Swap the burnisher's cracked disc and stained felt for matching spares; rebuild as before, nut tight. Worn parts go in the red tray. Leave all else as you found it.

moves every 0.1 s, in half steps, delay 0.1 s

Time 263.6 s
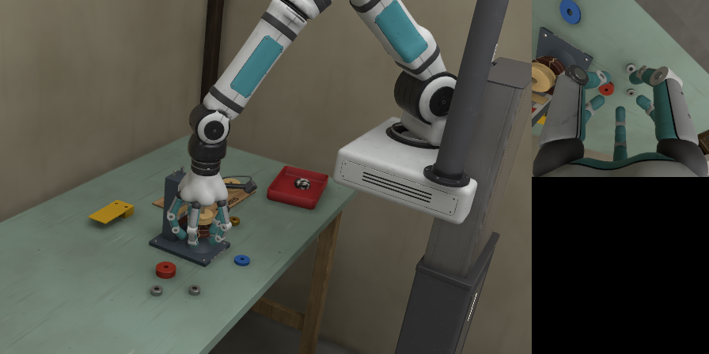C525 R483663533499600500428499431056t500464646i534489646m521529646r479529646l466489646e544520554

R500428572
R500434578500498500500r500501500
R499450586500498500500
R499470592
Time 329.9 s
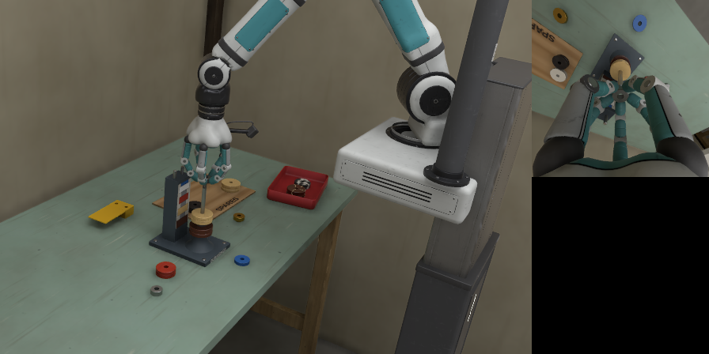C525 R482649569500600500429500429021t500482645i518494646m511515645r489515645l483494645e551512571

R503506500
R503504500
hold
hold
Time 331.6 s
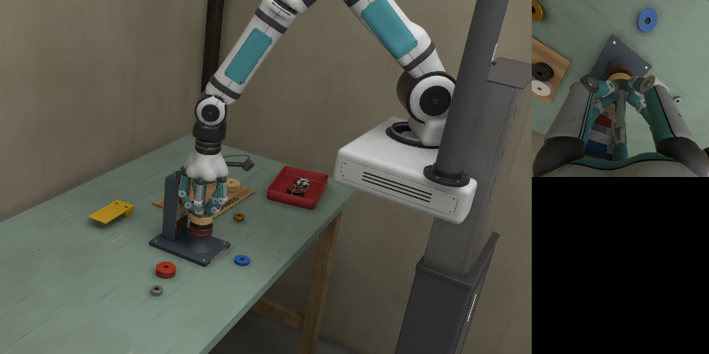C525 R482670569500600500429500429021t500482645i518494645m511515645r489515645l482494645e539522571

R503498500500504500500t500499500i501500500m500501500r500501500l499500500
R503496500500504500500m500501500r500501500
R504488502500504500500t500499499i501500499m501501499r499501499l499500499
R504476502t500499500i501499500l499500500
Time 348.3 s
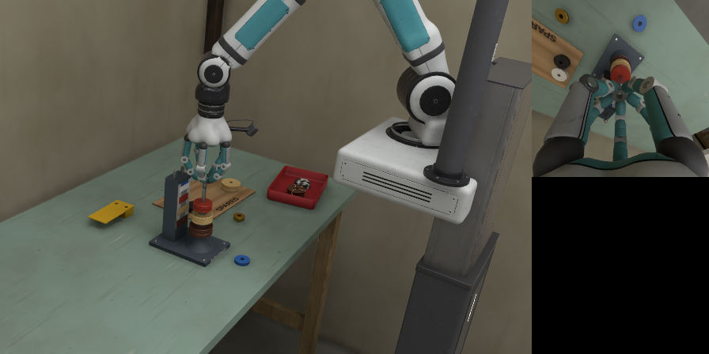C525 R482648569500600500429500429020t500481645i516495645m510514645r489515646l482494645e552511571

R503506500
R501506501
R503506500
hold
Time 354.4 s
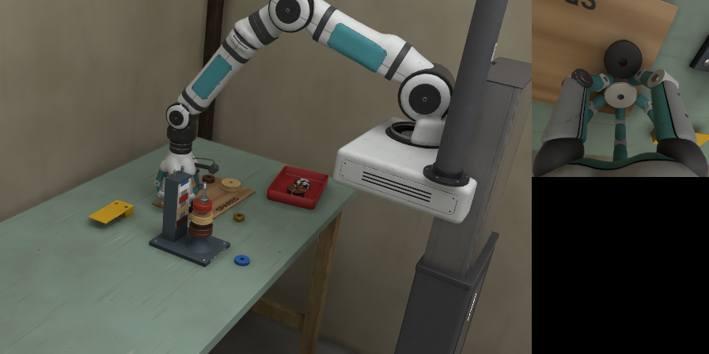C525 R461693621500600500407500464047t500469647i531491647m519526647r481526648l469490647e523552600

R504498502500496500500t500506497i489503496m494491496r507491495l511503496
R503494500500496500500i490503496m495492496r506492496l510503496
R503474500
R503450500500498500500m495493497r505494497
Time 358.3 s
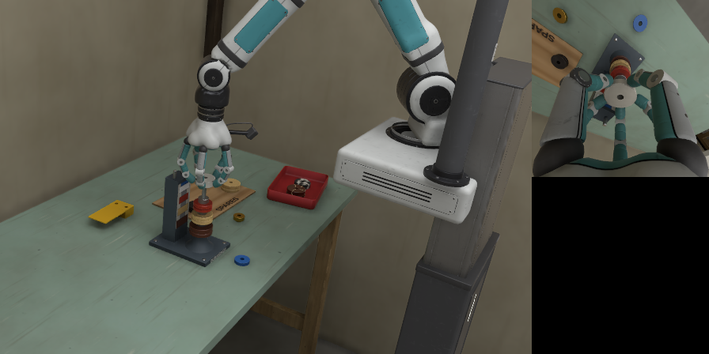C525 R482650569500600500429500429045t500469646i528491646m518525646r483524646l471491646e551512571

R503520500
R501530501
R501534501
R504528502
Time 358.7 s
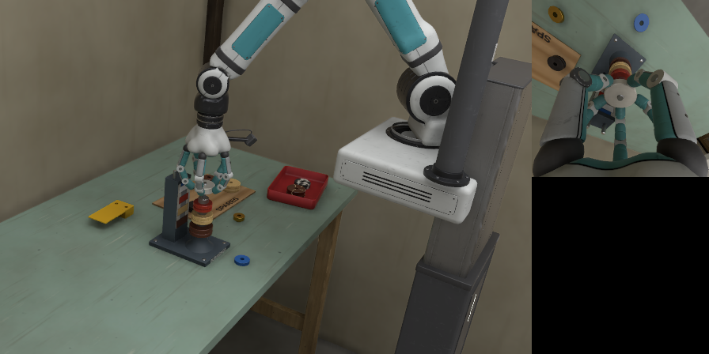C525 R482656569500600500429500429044t500469646i529491646m518525646r483524646l471491646e547515571

R503516500
R503506500
hold
hold
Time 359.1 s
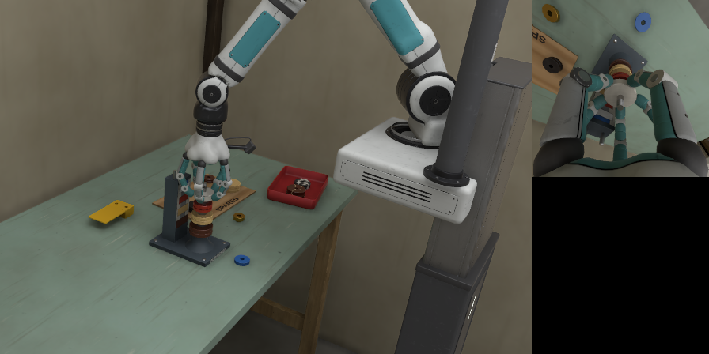C525 R482659569500600500429500429044t500469646i528491646m518525646r483524646l471491646e545516571

R503498500499502501500t500503499i496501499m497496499r502497499l505501499
R503498500500504500500t500499500i499500500m500499500r500499500l501500500
R504498502500506500500i501500500m500501500r500501500l499500500
R503496500m500501500r500501500
R503488500500502500500t500499500i501500500m501501500r500501500l499500500
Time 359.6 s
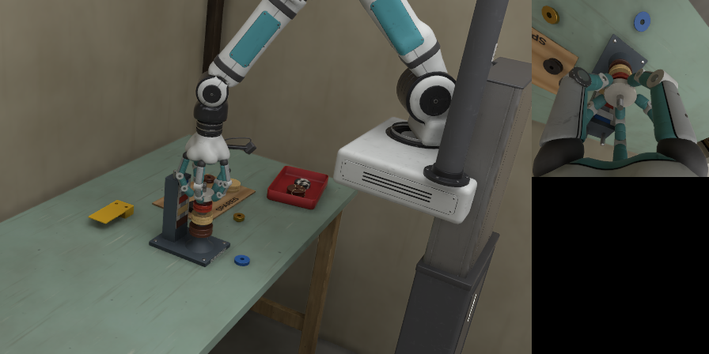C525 R482659569500600500427500431047t500468646i529491647m519526647r482524647l470491647e545516571

R503476500i501500500
R501454501t500496499i504499499m503503499r498503499l497498499
R508438500i504498499m502503499
R535438491500498500500t500498500i503499500l497499500
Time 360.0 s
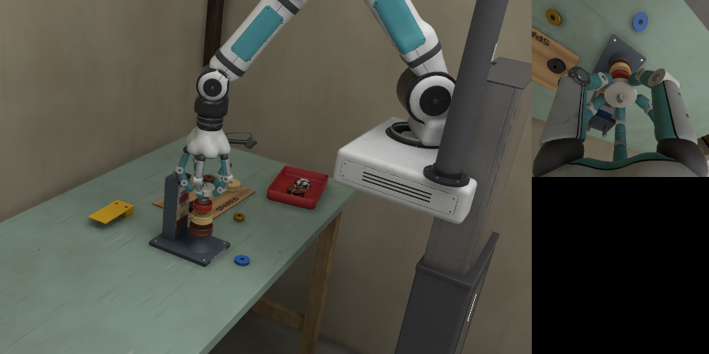C525 R482654569500600500427500432050t500466646i531490647m520527647r481526647l468490647e549514571

R563454481500496500500m501501500r498502500
R584480474500496500500t500500501
R591508470500496500500l499500500
R577546475499496499500t500499500
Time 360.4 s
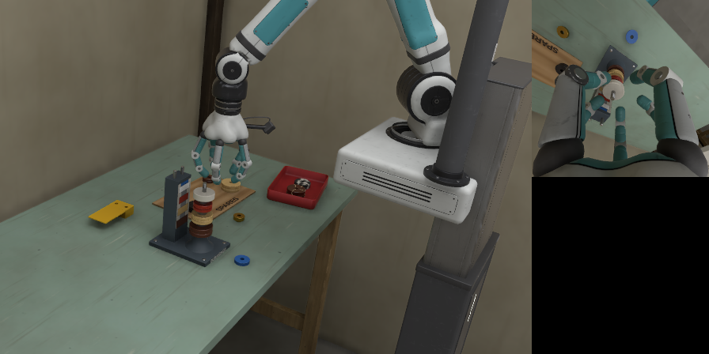C525 R493644565500600500428500430056t500464646i534489646m522529646r479529646l466489647e562506570

R555576483
R536592489
R523598493
R516602497
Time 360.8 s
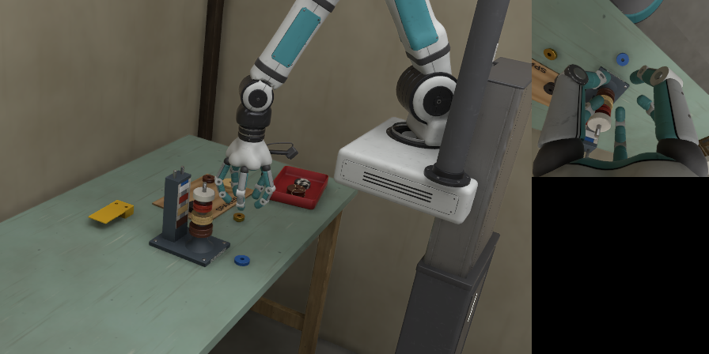C525 R506659561500600500430500429057t500463646i534489646m522529646r479529646l465489646e557508567

R510600499
R507592499
R506578500
R506556500
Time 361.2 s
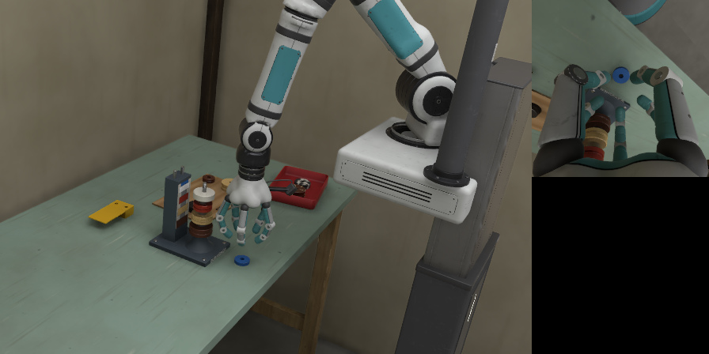C525 R508681560501600500430500429057t500463646i534489646m522529646r479529646l465489646e539522565

R503532500
R503514500
hold
hold
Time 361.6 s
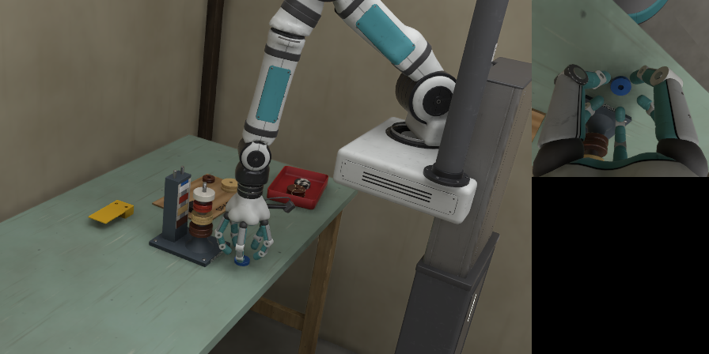C525 R509690560500600500430500429057t500463646i534489646m522529646r479529646l465489646e533529564

hold
hold
R503510500t500503500i497501500m498498500r502498500l503501500
R501522499t500504500i495501500m497497500r502497500l504501500
R501524499l504501500
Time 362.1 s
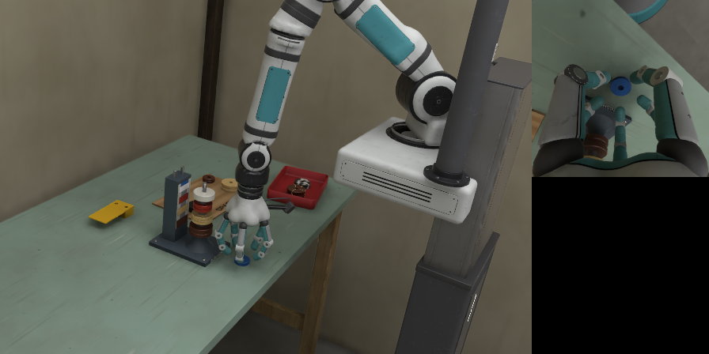C525 R509691560500600500430500429056t500463646i534489646m522529646r479529646l465489646e532529564

R503520500t500504500i496501500m497497500r502497500l504501500
Rt500501500i498501499m499499500r501499500l503500499
R503502500t500506498i492503497m495493497r505493497l509503497
Rt500511496i485505494m491487494r509487494l515505494
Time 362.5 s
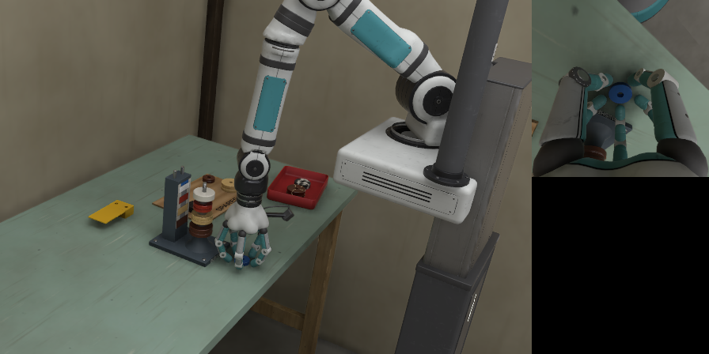C525 R509695560500600500430500429047t500468646i529490646m519526646r481526646l470490646e530533563

Rt500513495i482506492m489485492r511485492l518506492
Rt500510496
Rt500493503i507498503m504506504r496507504l493498503
Rt500492504i509497504m506507505r495508505l492497504
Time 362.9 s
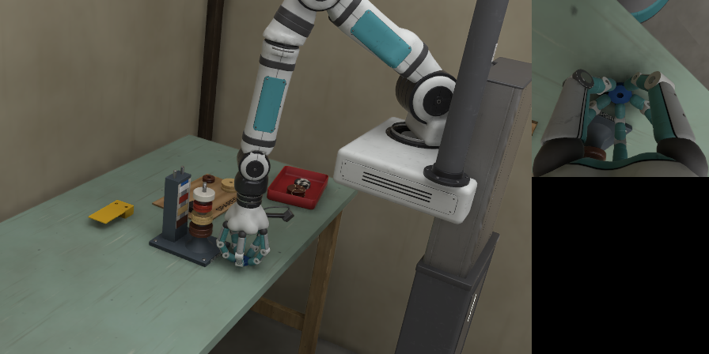C525 R509696560500600500430500429031t500476644i522492644m514519643r486519643l477493644e529533563

Rt500497502i502500501m502502502r499503502l499500501
R501498501500504500500t500504499i493502498m497495498r504495498l507502498
R501500501500506500500t500507497i490504496m495493496r506492496l510503496
R503500500501506501500t500506498i491503497m495493497
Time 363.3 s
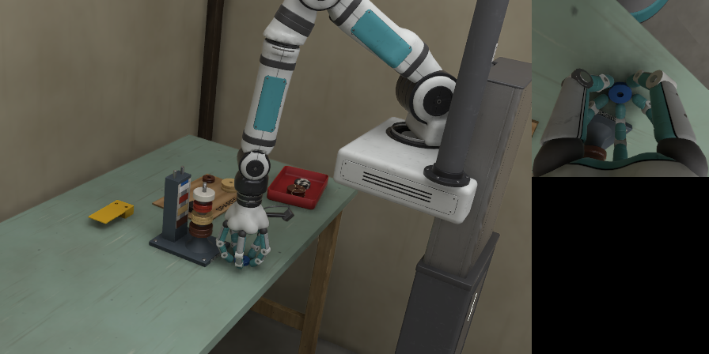C525 R509695560500600500429500430039t500472646i526492646m516522646r484522646l474492646e530533563

R503498500501506501500
R503498500500506500500r503496498l506502498
hold
R501498501499504501500
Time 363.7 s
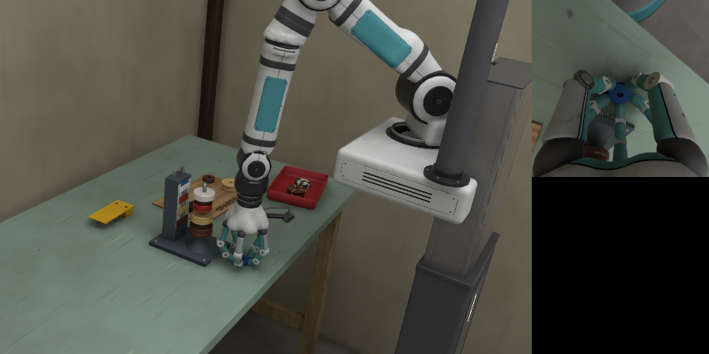C525 R509696560500600500426500433033t500475645i523492645m514520645r486519645l476492645e530533563

R503490500499504501500
R503476500
R503454500
R501430501
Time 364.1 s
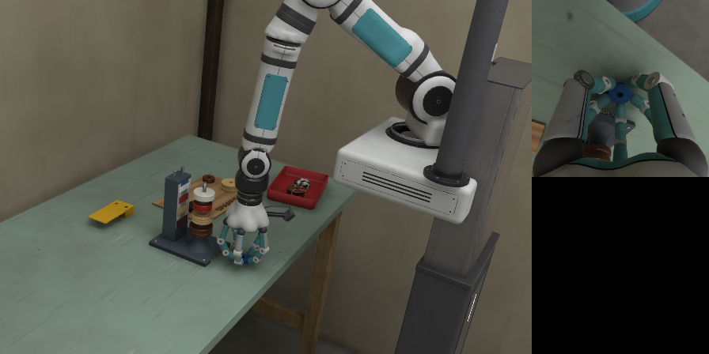C525 R509693560500600500424500435033t500475645i523492645m514520645r486519645l476492645e531531563

R500410503
R499400501
R496396504
R491396505501498499500
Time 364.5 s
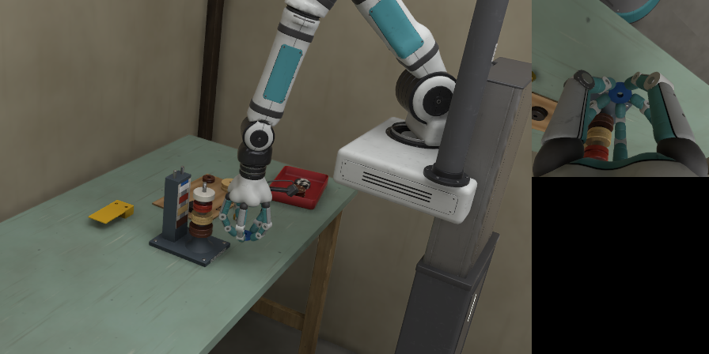C525 R508675560499600500424499435033t500475645i523492645m514520645r486519645l476492645e544517565

R484398506501496499500
R475400509500494500500
R457418517500492500500
R430446527500490500500
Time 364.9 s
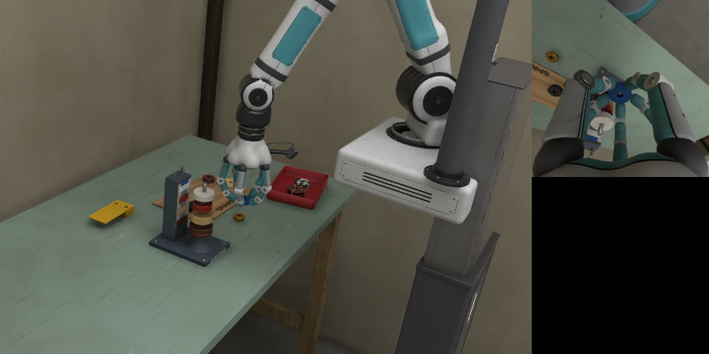C525 R503650562499600500427500432033t500475645i523492645m514520645r486519645l476492645e563505569

R415474531
R418494531
R436506525500498500500
R464512516
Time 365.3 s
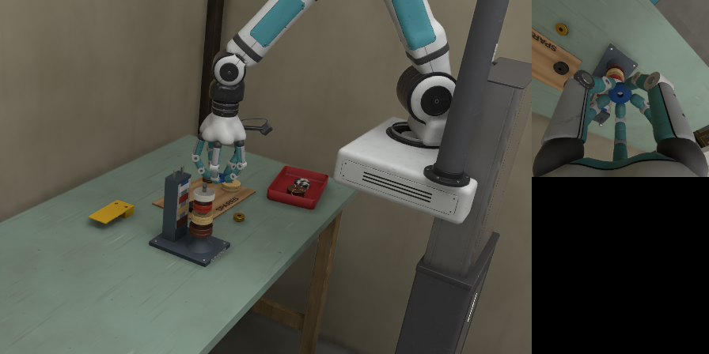C525 R487646567500600500429500429033t500475645i523492645m514520645r486519645l476492645e557508571

R487510506
R499504501
hold
hold
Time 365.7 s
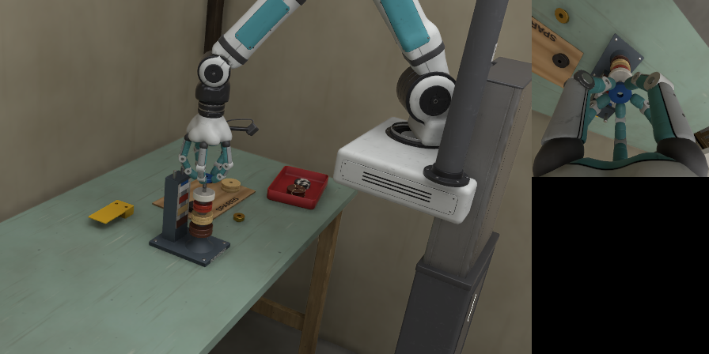C525 R482648569500600500430500429033t500475645i523492645m514520645r486519645l476492645e552511572

Rl507502497
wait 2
R503500500
R503504500i493503497
R503506500
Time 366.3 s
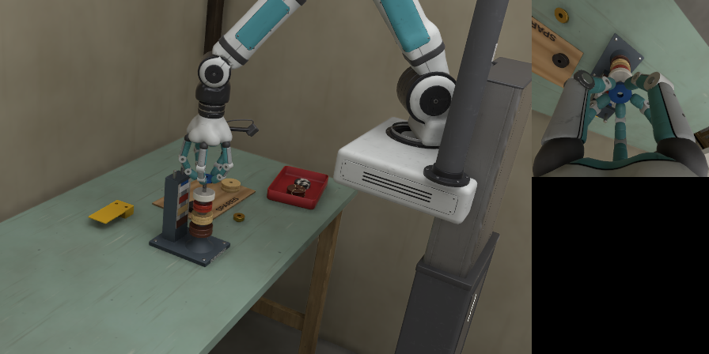C525 R482648569500600500430500429033t500475645i523492645m514520645r486519645l477492645e552511571

R503506500r503497499
R503506500
R503506500
Rr503496498
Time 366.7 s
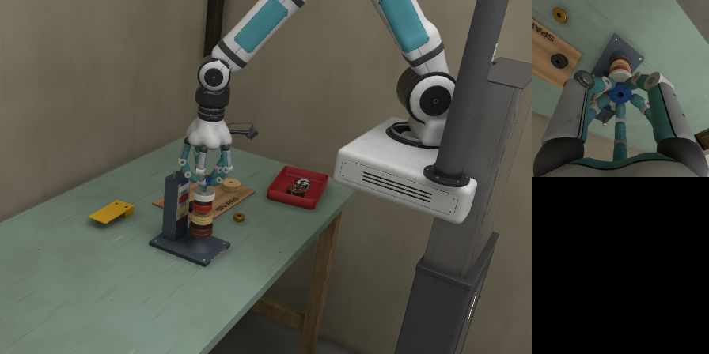C525 R482650569500600500430500429033t500475645i523493645m514520645r486520645l477492645e551512571

R501500501
hold
hold
hold
R503508500
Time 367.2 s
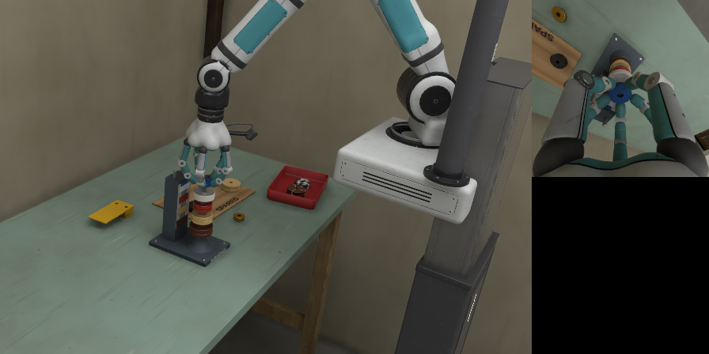C525 R482651569500600500430500429033t500475645i523493645m514520645r486520645l477492645e550512571

R503520500
R503522500
R503516500
hold
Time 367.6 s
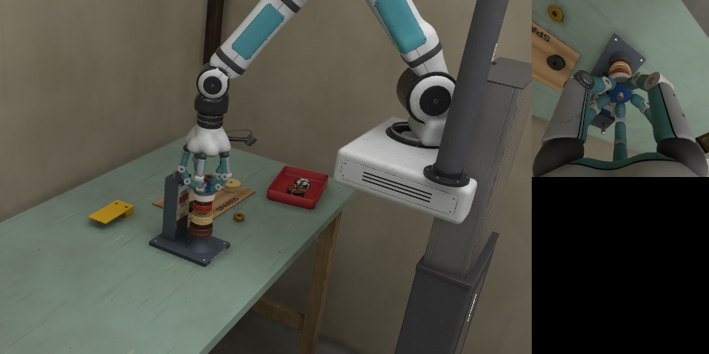C525 R482655569500600500430500429033t500475645i523493645m514520645r486520645l477492645e548514571

hold
hold
hold
R501498501500498500500t500502499i495502498m498496498r502497498l505502498
R501498501500496500500t500501499i498501499m499499499r501499499l502501499
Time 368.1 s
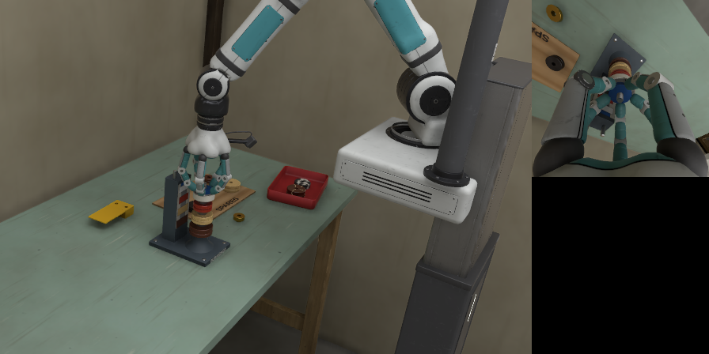C525 R482655569500600500430500429033t500475645i523493645m514520645r486520645l477492645e548514571

R503498500500496500500t500499500i501500500m500501500r500501500l499500500
R503498500500496500500m500501500
R503492500500496500500t500499500i501500500m501501500r499501500
R504484502t500499500i501500500r499501500l499499500
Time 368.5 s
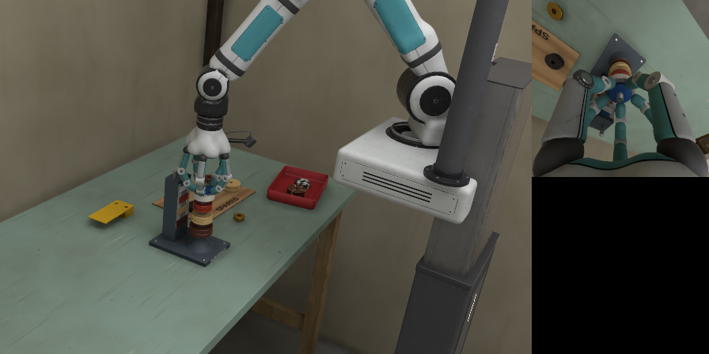C525 R482655569500600500432500426035t500474645i524492646m515521645r485521645l475492646e548514571

R504468502t500497500i503499500m502502500r498503500l497499500
R504456504500496500500t500497500i504499500m502503500r497503500l496499500
R516452524500476500500t500496501i505498501m503504501r497504501l496499501
R529456547500454500500t500497501l496499501
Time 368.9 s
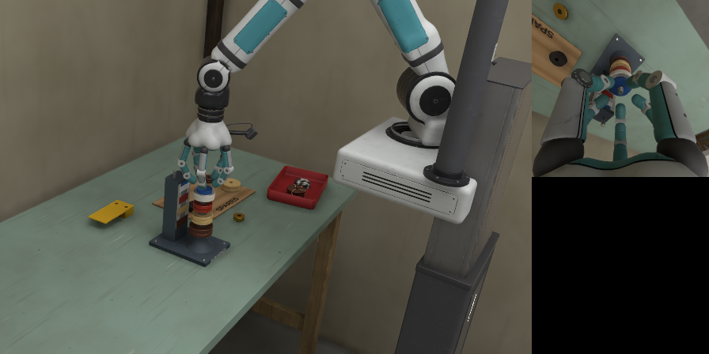C525 R482649569500600500434500425040t500471645i527492646m516523645r484523645l473491645e551512572

R537480566500436500500t500497501r498503501
R541506573500426500500i502499500
R541532573500424500500m501501500
R540552569500426500500i501500500
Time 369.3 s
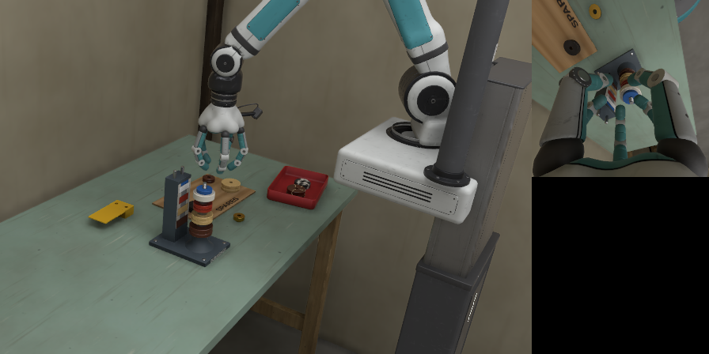C525 R489645582500600500472500404047t500468646i530490647m518525646r481526646l470490646e558508577

R538566563501430499500
R534570559503434500500
R534572556501438501500
R534572556501438501500
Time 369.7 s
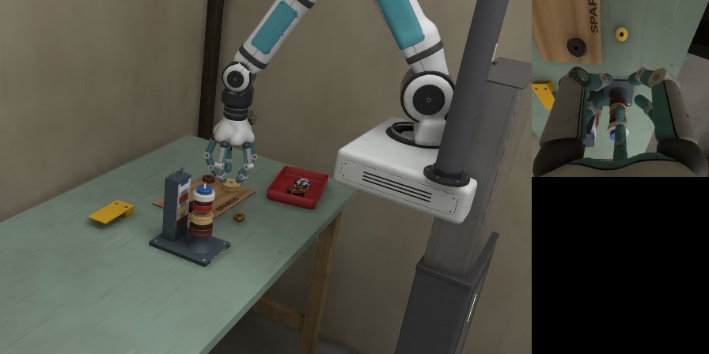C525 R496659596500600500525500403049t500468646i531490646m519526646r481526646l470490646e552512584

R534572556501440501500
R531574550500444500500
R523574538500458500500
R514568525501474501500
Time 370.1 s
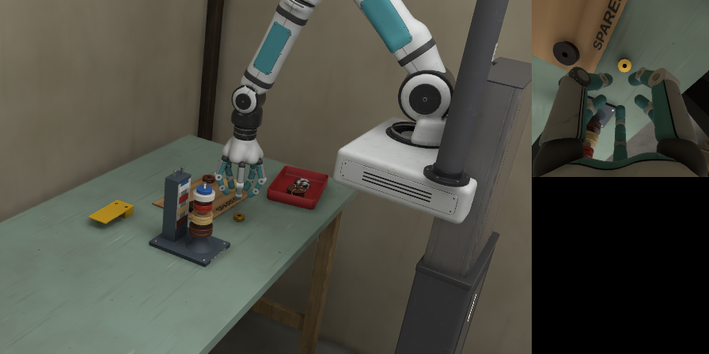C525 R503675608500600499565499424049t500468646i531490646m519526646r481526646l470490646e544521594

R509550510501486501500
R505530503
R501514501
hold
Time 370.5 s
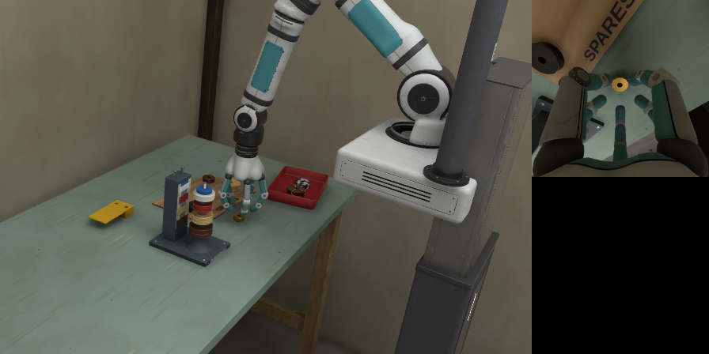C525 R505687611500600500574500433049t500468646i531490646m519526646r481526646l470490646e537529599

R503498500
hold
hold
R503514500t500501500i499500500l501500500
R501528501t500504500i496501500m498497500r502497500l504501500
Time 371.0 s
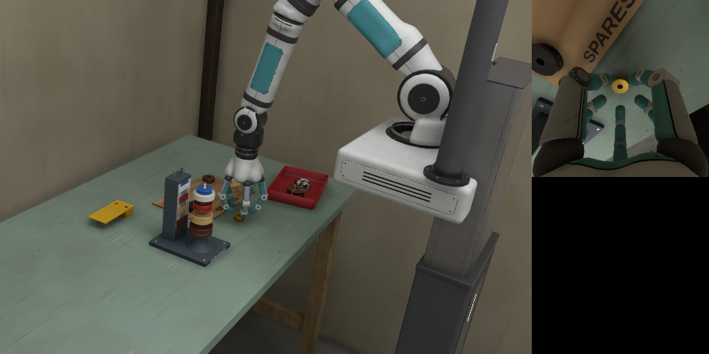C525 R505688611500600500574500433049t500468646i531490646m519526646r481526646l470490646e537529599

R501530501
R503524500t500504500i496501500m498497500r503497500
R503514500i497501499m499498499r501498499l502501499
Rt500506498i491503497m495493497r505493497l509503497
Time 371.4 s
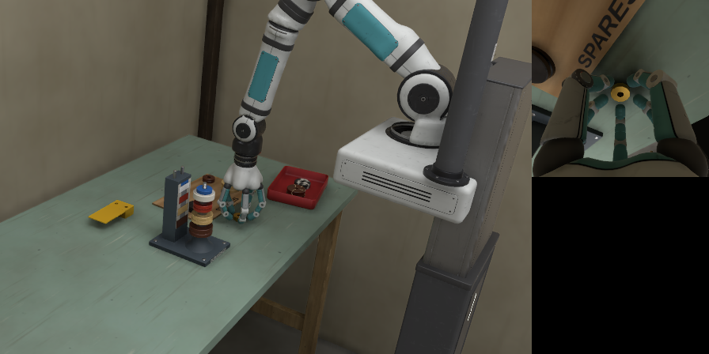C525 R505694611500600500574500433042t500471646i528491646m517524646r483524646l473491646e533534600

Rt500501500i499500500m499499500r501499500l501500500
Rt500504498i495502498m497496498r503496498l505502498
Rt500499501i502499502m502502502r498502502l498499502
R503498500500498500500t500503501i498501501m499499501r501499501l502500501
